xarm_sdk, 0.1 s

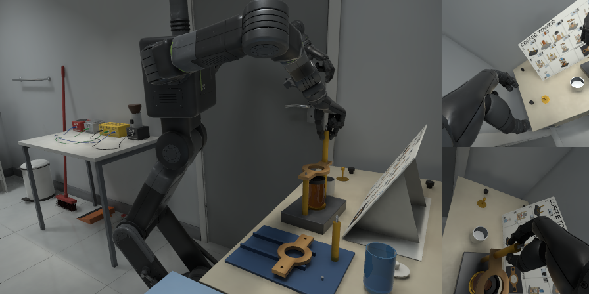R 467 -10 257, 0 0 -100, 77 64 0, 13, tips 15 31 125, 24 60 126, 6 59 125, -10 40 66, -22 39 60. L 450 289 417, 0 0 -100, -95 30 0, 70, tips 15 -4 124, 24 -89 126, 6 -90 126, -10 -40 66, -22 -39 59. Base. Camera 370 -1037 503, -23 94 -27, 97 23 -5
right.set_servo_cartesian([466.6, -9.8, 256.7, 180.0, 0.1, 129.6])
right.set_gripper_position(114)
right.move_thumb(15.1, 31.3, 124.6)
right.move_index(24.2, 59.7, 125.6)
right.move_middle(5.8, 58.6, 125.5)
right.move_ring(-10.2, 40.2, 65.6)
right.move_little(-21.7, 38.7, 59.6)
left.set_servo_cartesian([450.0, 289.1, 416.7, -179.8, -0.2, -107.3])
left.set_gripper_position(621)
left.move_thumb(14.8, -4.1, 124.4)
left.move_index(23.8, -88.9, 125.9)
left.move_middle(6.2, -89.7, 125.7)
left.move_ring(-10.2, -40.0, 66.0)
left.move_little(-21.5, -39.1, 59.4)
base.move(0.0, 0.0, 0.0)

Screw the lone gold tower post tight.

right.set_servo_cartesian([466.5, -9.7, 256.6, 180.1, 0.2, 107.6])
right.set_gripper_position(0)
right.move_thumb(15.6, 39.4, 123.1)
right.move_index(23.3, 53.2, 124.6)
right.move_middle(5.8, 56.5, 124.0)
right.move_ring(-10.2, 41.0, 65.2)
right.move_little(-21.0, 39.2, 58.6)
left.set_servo_cartesian([449.8, 289.0, 416.9, -179.8, -0.1, -107.4])
left.set_gripper_position(624)
left.move_thumb(14.9, -4.2, 124.4)
left.move_index(23.8, -89.1, 125.9)
left.move_middle(6.1, -89.9, 125.7)
left.move_ring(-10.2, -40.0, 65.4)
left.move_little(-21.3, -39.1, 59.5)
base.move(-0.1, 0.1, 0.0)
